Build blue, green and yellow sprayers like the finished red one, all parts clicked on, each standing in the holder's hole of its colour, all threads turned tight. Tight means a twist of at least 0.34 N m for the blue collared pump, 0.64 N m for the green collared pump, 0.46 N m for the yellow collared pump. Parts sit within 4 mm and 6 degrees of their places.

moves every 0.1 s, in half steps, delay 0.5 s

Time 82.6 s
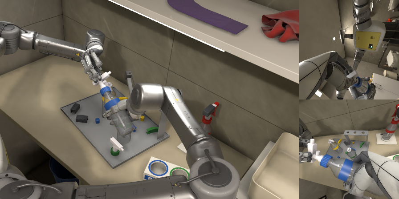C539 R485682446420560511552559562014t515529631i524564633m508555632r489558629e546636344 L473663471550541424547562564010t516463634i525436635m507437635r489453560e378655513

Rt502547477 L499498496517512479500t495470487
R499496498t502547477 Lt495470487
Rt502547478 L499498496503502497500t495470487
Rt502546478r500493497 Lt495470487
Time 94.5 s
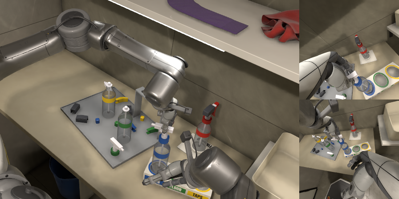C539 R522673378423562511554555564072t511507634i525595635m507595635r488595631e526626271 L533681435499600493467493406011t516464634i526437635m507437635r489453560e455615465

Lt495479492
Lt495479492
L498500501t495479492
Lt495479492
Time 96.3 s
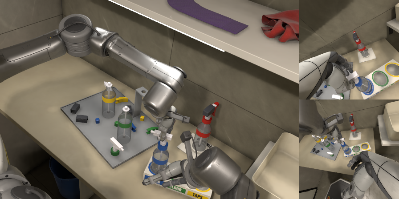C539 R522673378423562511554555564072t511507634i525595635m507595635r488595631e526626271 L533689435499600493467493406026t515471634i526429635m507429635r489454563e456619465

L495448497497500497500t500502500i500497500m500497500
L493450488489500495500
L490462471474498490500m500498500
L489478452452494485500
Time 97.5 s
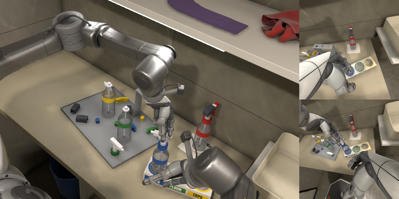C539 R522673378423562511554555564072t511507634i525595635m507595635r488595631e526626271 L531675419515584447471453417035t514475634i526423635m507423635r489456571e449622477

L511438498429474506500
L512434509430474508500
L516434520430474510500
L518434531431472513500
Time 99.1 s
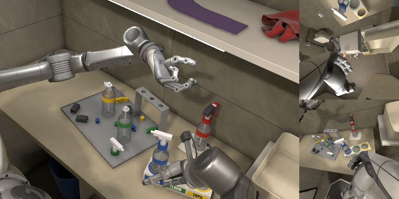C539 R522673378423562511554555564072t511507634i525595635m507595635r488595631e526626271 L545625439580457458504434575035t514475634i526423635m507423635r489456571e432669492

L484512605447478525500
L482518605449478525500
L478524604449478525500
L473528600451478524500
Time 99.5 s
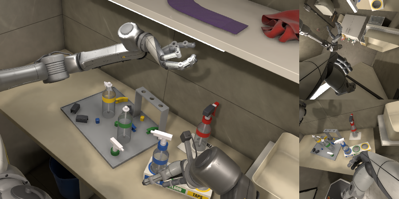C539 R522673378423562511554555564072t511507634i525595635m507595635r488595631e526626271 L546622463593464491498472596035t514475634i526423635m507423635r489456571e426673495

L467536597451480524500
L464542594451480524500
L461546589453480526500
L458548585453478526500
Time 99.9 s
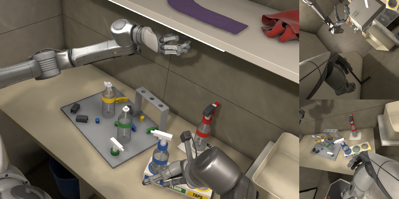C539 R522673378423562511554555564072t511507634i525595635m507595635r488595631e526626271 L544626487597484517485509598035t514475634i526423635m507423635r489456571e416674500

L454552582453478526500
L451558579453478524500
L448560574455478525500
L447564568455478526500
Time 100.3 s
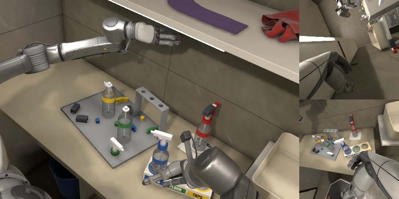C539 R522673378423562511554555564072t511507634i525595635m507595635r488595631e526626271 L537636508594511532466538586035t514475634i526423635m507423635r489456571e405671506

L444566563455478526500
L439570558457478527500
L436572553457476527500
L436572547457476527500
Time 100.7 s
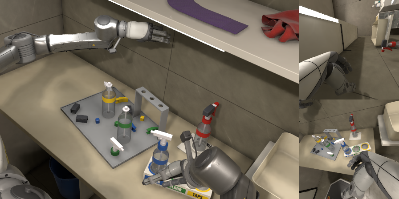C539 R522673378423562511554555564072t511507634i525595635m507595635r488595631e526626271 L528649526584540537446556562035t514475634i526423635m507423635r489456571e392664511

L434574538457476527500
L433576534457474527500
L430578527459474527500
L430580521460474530500
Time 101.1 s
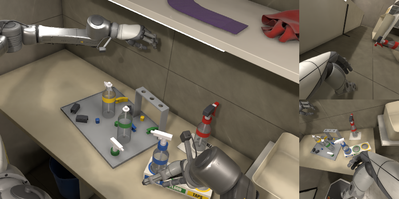C539 R522673378423562511554555564072t511507634i525595635m507595635r488595631e526626271 L515666539568566532427559533035t514475634i526423635m507423635r489456571e380653513

L429582514460472530500
L430582508460470530500
L432584503464470533500
L435584495466470533500
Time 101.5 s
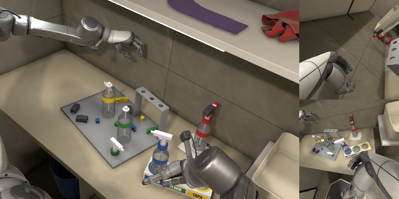C539 R522673378423562511554555564072t511507634i525595635m507595635r488595631e526626271 L501683547548586518413549500035t514475634i526423635m507423635r489456571e373642514

L445574491473474529500
L461556493483480521500
L477534495491488514500e525498500
Le515500499
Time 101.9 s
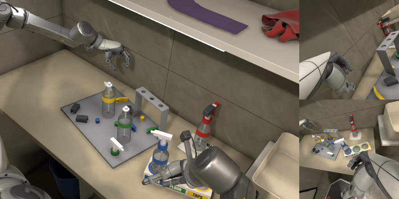C539 R522673378423562511554555564072t511507634i525595635m507595635r488595631e526626271 L485701549527596498408526470035t514475634i526423635m507423635r489456571e372631513

L497502497
L499498498500500500500
hold
hold
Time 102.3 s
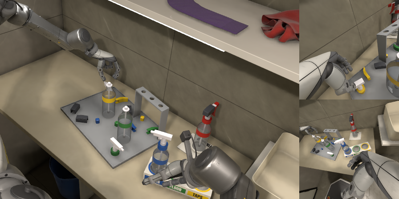C539 R522673378423562511554555564072t511507634i525595635m507595635r488595631e526626271 L475716547512598484412503452035t514475634i526423635m507423635r489456571e377624511

hold
hold
L500498498
L501498496
hold
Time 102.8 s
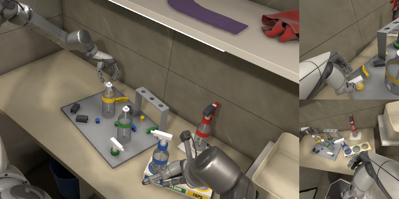C539 R522673378423562511554555564072t511507634i525595635m507595635r488595631e526626271 L474717547510598483413501451035t514475634i526423635m507423635r489456571e378624511

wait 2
L499514496
L499528494
L501536494
L501536496
L499532496
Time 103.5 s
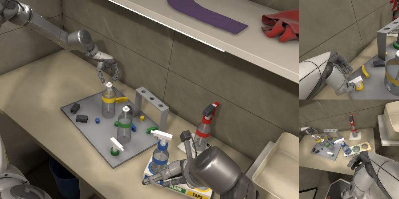C539 R522673378423562511554555564072t511507634i525595635m507595635r488595631e526626271 L475717547510598483413501451035t514475634i526423635m507423635r489456571e379624511

L499524496
hold
L499502498
hold
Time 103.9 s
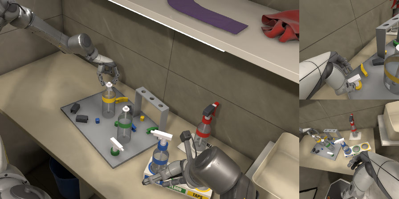C539 R522673378423562511554555564072t511507634i525595635m507595635r488595631e526626271 L475722546510598483413500451035t514475634i526423635m507423635r489456571e380627512

Lt500497500i500503500m500504500
Lt501495500i500504500m500505500
Li500505500m500505500
Lt501496500i500505500m500505500
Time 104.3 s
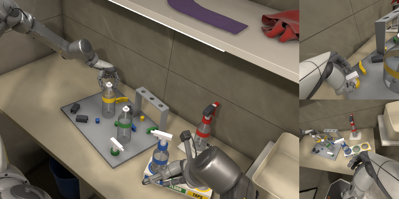C539 R522673378423562511554555564072t511507634i525595635m507595635r488595631e526626271 L475727545510598483413500451035t514475634i526423635m507423635r489456571e380632513

Lt500497500i500505500m500505500
Lt500497500i500505500m500505500
Lt500497500i500505500m500505500
Lt500497500i500505500m500505500
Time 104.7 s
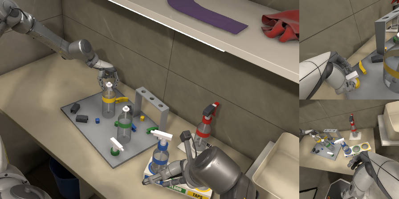C539 R522673378423562511554555564072t511507634i525595635m507595635r488595631e526626271 L475727545510598483413501451029t515472634i526426635m507427635r489456571e380632513

Lt501497500i500505500m500505500
Lt501496500i500505500m500505500
Lt500501500i499501500m500501500
Lt501492498i499503499m500504498r500500499
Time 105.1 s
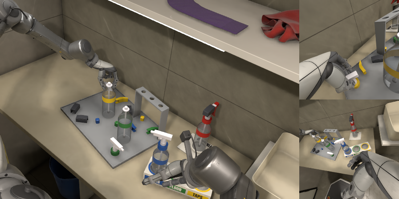C539 R522673378423562511554555564072t511507634i525595635m507595635r488595631e526626271 L475727545510598483413501451019t516468634i526432635m507433635r489456571e380632513

Lt502483495i498506497m499507496r500500497
Lt502478492i498509496m499509495
Lt502479492m499509495r500500497
Lt502479493i498511496m499510495r500500497
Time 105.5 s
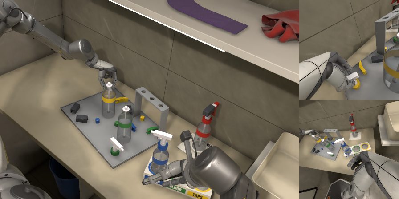C539 R522673378423562511554555564072t511507634i525595635m507595635r488595631e526626271 L475727545510598483413501451013t516467634i526437636m507437636r489456571e380632513

Lt501480493r500500497
Lt501480493r500500497
Lt501480493r500499497
L498484500t501480493r500499497
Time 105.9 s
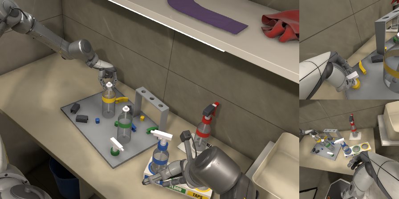C539 R522673378423562511554555564072t511507634i525595635m507595635r488595631e526626271 L475727545510598483413501451011t516464634i525437635m507438635r489456568e380632513

L497462503t501480493r500499497
L498442501t501480493
L500434498499504498500t501480493r500499498
L511428488497514493500t501480493
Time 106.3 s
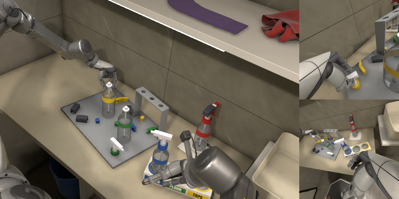C539 R522673378423562511554555564072t511507634i525595635m507595635r488595631e526626271 L475727545510598483413501451011t516464634i525437635m506438635r489456565e380632513

L524424475495528485500t500480494r499498499
L533414465492538480500t500480494
L529406464492538482500t500480493
L524398460493536484500t500480493m500510496
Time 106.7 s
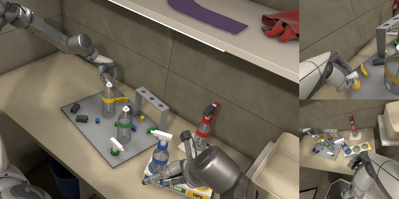C539 R522673378423562511554555564072t511507634i525595635m507595635r488595631e526626271 L475719546510598483413501451011t516464634i525437635m506438635r489455561e379627512

L514396458497532487500t500480493
L502400449500526492500t500480493
L489408440504518499500t500480493
L481434430506508508500t500480493i499510497
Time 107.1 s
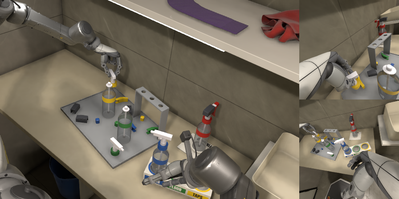C539 R522673378423562511554555564072t511507634i525595635m507595635r488595631e526626271 L481702540517596477405509470011t516465634i525437635m506438635r489453560e375625512

L477472423509494516500t499480493
L482502428508486518500t499480492
L490514446507486516500t499480493
L495514468504490511500t499480493
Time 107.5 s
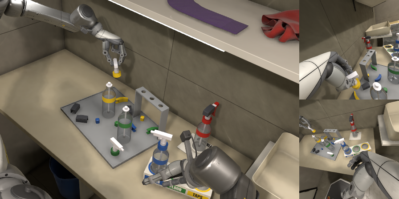C539 R522673378423562511554555564072t511507634i525595635m507595635r488595631e526626271 L483682530518594473402516490011t516465634i525437635m506438635r488453560e373620510

L497508487t499480493
Lt499480493
R496498499 L496498499500500500500t499480493
Lt499480493
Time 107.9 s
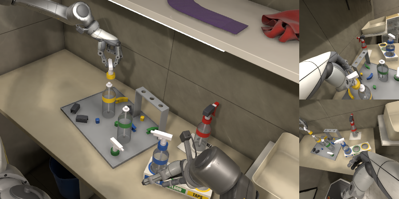C539 R522673378423562511554555564072t511507634i525595635m507595635r488595631e526626271 L479677516509597479401507486010t516464634i526437635m507438636r488453560e368607506

Lt499480493
Lt499480493
L500504500t499480493
L500514500t499480493
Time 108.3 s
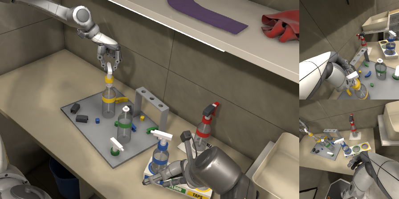C539 R522673378423562511554555564072t511507634i525595635m507595635r488595631e526626271 L479679514507598481401503483011t516465634i526437635m507438635r488453560e370603504

L498518500t498480493
L496520499t498480493
L496520499t498480493
L498520500t498480493
L498516500t498480493
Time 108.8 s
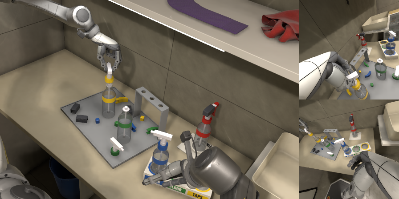C539 R522673378423562511554555564072t511507634i525595635m507595635r488595631e526626271 L479679513506598481401503483011t516465634i526437635m507438635r488453560e370603504

L498516500t498480493
L498510500t498480493
Lt498480493
Lt498480493
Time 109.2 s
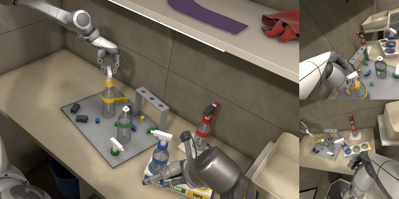C539 R522673378423562511554555564072t511507634i525595635m507595635r488595631e526626271 L479684514506598481401503483011t516465634i526437635m507438635r488453560e371605505

L498506500t498480493
Lt498480493
L496504499500508500500t498480493
L498506500500526500500t498480493
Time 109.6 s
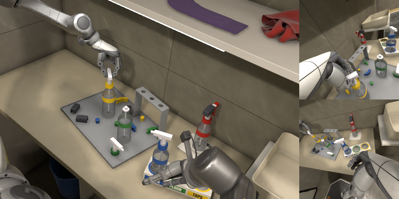C539 R522673378423562511554555564072t511507634i525595635m507595635r488595631e526626271 L479687514507598481401503483010t516464634i526437635m507438635r488453560e371606506

L498506500500542500500t498480493
L498506500500550500500t498480493
L498506500500560500500t497480493
L500506498500576500500t497480493
L500506498500590500500t497480493
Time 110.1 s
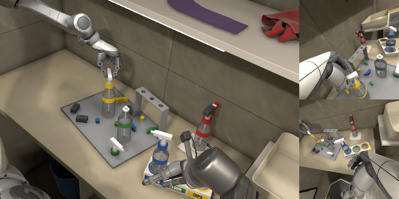C539 R522674378423562511554555564072t511507634i525595635m507595635r488595631e526626271 L479687514506598481401503485010t516465634i526437635m507438635r488453560e372607506

L501508496500598500500t497480493
L501508496500600502500t497480493
L499506496500598502500t497480493
L499506496500584502500t497480493
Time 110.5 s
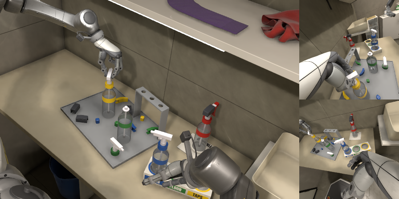C539 R522673378423562511554555564072t511507634i525595635m507595635r488595631e526626271 L479687514499598480402503520010t516465634i526437635m507438635r488453560e375615509

L497506497500562502500t497480493
L494506499501538502500t497480493
L494506499501518502500t497480493
Lt497480493
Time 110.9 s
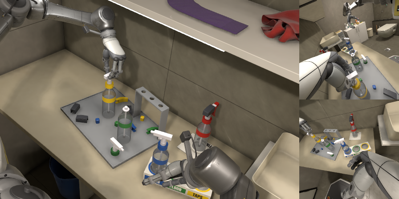C539 R522673378423562511554555564072t511507634i525595635m507595635r488595631e526626271 L479687513488598485436504577010t516465634i526437635m507438635r488453560e395624510

Lt497480493
Lt497480493
L498494501t498472488i497515494m499513493
L498474501t499469487i497516494m499515493
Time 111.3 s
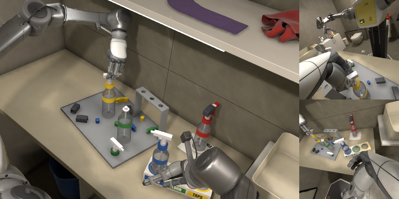C539 R522674378423562511554555564072t511507634i525595635m507595635r488595631e526626271 L479687513482598492477504597010t516465634i526437635m507438635r488453560e411628506

L496450499t499468486i497517493m499516492
L495430497t499468486
L491438484494500499500t499468486e501474494
L483460465486500499500t499468486
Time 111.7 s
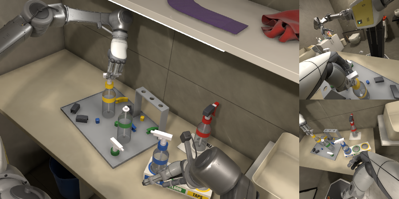C539 R522673378423562511554555564072t511507634i525595635m507595635r488595631e526626271 L479687513481598493479503598010t516465634i526437635m507438635r488453560e412629505

L472486444473500500500t498468486
L464500424462500497500t498468486
L461508411452498495500t498468486
L463514403444496493500t498468486
